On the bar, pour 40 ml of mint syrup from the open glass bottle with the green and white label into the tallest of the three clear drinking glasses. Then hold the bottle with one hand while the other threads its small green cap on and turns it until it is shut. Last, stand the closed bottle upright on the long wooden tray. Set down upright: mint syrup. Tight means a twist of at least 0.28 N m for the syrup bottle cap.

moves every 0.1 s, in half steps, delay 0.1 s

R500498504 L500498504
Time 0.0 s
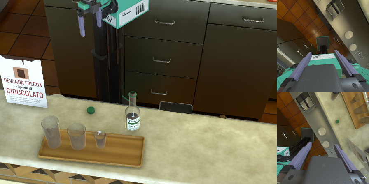C546 R459749585500600500430500428080e469719651 L527743666500600500430500428080e547719727

R500510487495496504500 L503500501
R501530460487490515500e539512488 L507504497497502499500
R502552428479480525500e566520485 L517510485495504498500
R504568401472470535500 L528516476493504499500
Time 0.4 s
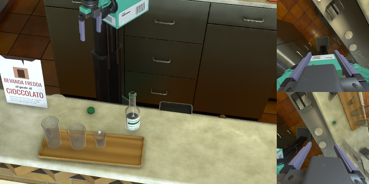C546 R459753578493600494435490425080e473720650 L528744665500600498430499429080e548720727

R503574384466460545500 L536524463490506498500
R502574377463452553500 L540528453487508495500
R497566385466446560500e548524495 L540530448484510494500
R495556396471442565500e534522493 L538534445484512494500
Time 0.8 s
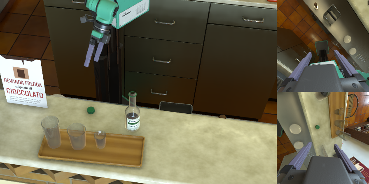C546 R460770552466587465471454416080e486725647 L536750655502600491426495433080e551721725

R499546408474442567500e533526491 L536536441481512493500
R498536417479442572500e539534484 L533536438481512493500
R502528428483444577500e544542481 L530536437480514494500
R504522438487446581500 L527536434479514492500
